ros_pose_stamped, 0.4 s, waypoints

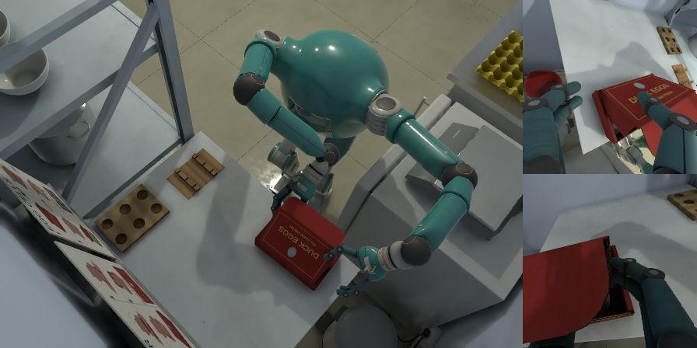R 553 134 106, 85 -12 -51, -21 -97 -12, 0, tips 0 -6 144, 12 7 145, -12 7 145. L 630 361 175, 44 -55 -71, -46 -82 35, 80, tips 0 49 145, 12 -48 146, -12 -48 147. Base. Camera 1022 332 1376, -39 -23 -89, -56 83 4
right_pose: {position: {x: 0.5528, y: 0.1336, z: 0.1055}, orientation: {x: 0.860, y: -0.124, z: 0.494, w: 0.001}}
right_gripper: {position: 0.0000}
right_thumb: {thumb_x: 0.0000, thumb_y: -0.0064, thumb_z: 0.1443}
right_index: {index_x: 0.0115, index_y: 0.0071, index_z: 0.1454}
right_middle: {middle_x: -0.0115, middle_y: 0.0070, middle_z: 0.1455}
left_pose: {position: {x: 0.6302, y: 0.3614, z: 0.1752}, orientation: {x: 0.907, y: -0.174, z: 0.292, w: 0.247}}
left_gripper: {position: 0.0797}
left_thumb: {thumb_x: 0.0000, thumb_y: 0.0488, thumb_z: 0.1454}
left_index: {index_x: 0.0115, index_y: -0.0484, index_z: 0.1462}
left_middle: {middle_x: -0.0115, middle_y: -0.0478, middle_z: 0.1468}
base: {forward: 0.0000, left: 0.0000, turn_left: 0.000}

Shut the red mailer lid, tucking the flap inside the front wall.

right_pose: {position: {x: 0.5527, y: 0.1350, z: 0.1033}, orientation: {x: 0.863, y: -0.119, z: 0.491, w: 0.000}}
right_thumb: {thumb_x: 0.0000, thumb_y: 0.0228, thumb_z: 0.1243}
right_index: {index_x: 0.0115, index_y: -0.0189, index_z: 0.1311}
right_middle: {middle_x: -0.0115, middle_y: -0.0146, middle_z: 0.1340}
left_pose: {position: {x: 0.6583, y: 0.2822, z: 0.1420}, orientation: {x: 0.907, y: -0.224, z: 0.166, w: 0.317}}
left_gripper: {position: 0.0805}
left_thumb: {thumb_x: 0.0000, thumb_y: 0.0495, thumb_z: 0.1452}
left_index: {index_x: 0.0115, index_y: -0.0482, index_z: 0.1463}
left_middle: {middle_x: -0.0115, middle_y: -0.0481, middle_z: 0.1468}
base: {forward: 0.0001, left: -0.0006, turn_left: 0.000}
